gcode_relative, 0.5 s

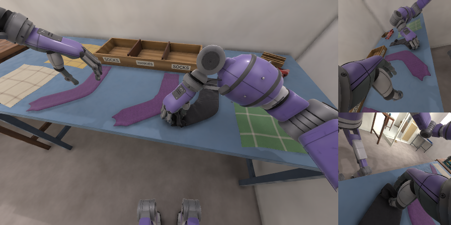R 430 -28 15, 2 -4 -100, -41 91 -5, 22, tips 15 30 123, 21 65 125, 4 69 125, -12 65 121. L 502 270 143, 0 0 -100, -40 92 0, 50, tips 15 -14 124, 21 -79 125, 4 -79 125, -12 -79 122. Base. Head 0 54. Camera 196 0 374, 59 0 -81, 0 -100 0

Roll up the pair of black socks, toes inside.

T1 G91 G1 X-0.1 Y0.0 Z1.1 A0.0 B0.0 C0.0 S33.0
T1 M100 (thumb) -0.3 -2.3 -0.1
T1 M100 (index) -0.1 1.6 -0.5
T1 M100 (middle) 0.0 0.5 -0.5
T1 M100 (ring) 0.0 0.8 0.0
T2 G91 G1 X0.0 Y0.0 Z0.0 A0.0 B0.0 C0.0 S49.7
